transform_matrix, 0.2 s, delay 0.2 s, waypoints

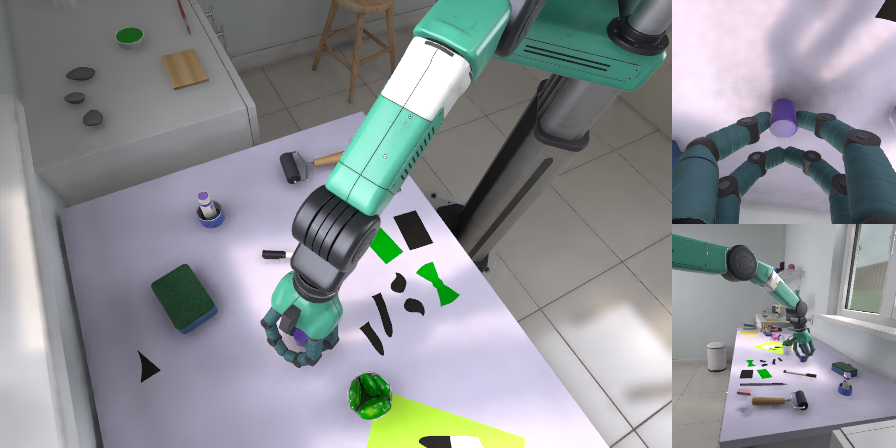R 302 707 29, 11 32 -94, -95 33 0, 17, tips 18 -17 146, 18 17 146, -18 6 142, -18 -6 142. Camera 232 829 625, 11 -50 -86, -95 -31 6
matrix: -0.308 -0.945 0.108 0.302 -0.888 0.326 0.323 0.707 -0.341 0.004 -0.940 0.029; gripper: 0.017; thumb: 0.018 -0.017 0.146; index: 0.018 0.017 0.146; middle: -0.018 0.006 0.142; ring: -0.018 -0.006 0.142

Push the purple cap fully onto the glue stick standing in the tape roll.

matrix: -0.308 -0.945 0.108 0.336 -0.888 0.326 0.324 0.683 -0.342 0.004 -0.940 0.090; gripper: 0.002; thumb: 0.018 -0.004 0.141; index: 0.018 0.000 0.139; middle: -0.018 0.000 0.140; ring: -0.018 0.000 0.139
